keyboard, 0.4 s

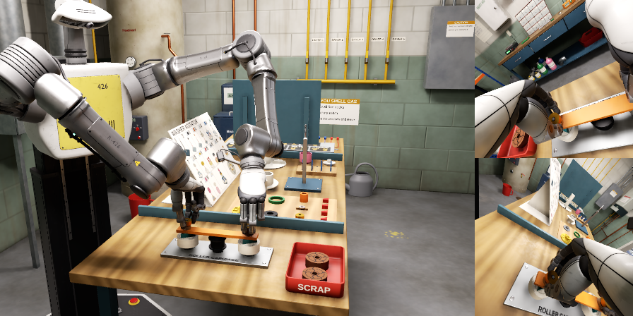R -140 454 1032, 0 100 0, 39 0 92, 22, tips 15 30 134, 25 68 135, 7 68 135, -11 43 71. L 22 454 992, 0 100 1, -3 -1 100, 19, tips 16 -33 134, 25 -66 135, 7 -69 135, -11 -44 69. Base. Camera 1324, 0 26 96, 100 1 0

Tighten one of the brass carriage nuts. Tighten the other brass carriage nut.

R> w2 e47 j1 x18 thumb 2 16 -6 index -1 -8 -3 middle 0 -7 -4 ring 0 -1 -4 L> d3 w1 e47 x16 thumb 0 -4 -2 index 1 1 0 middle 0 2 -1 ring 0 0 -3
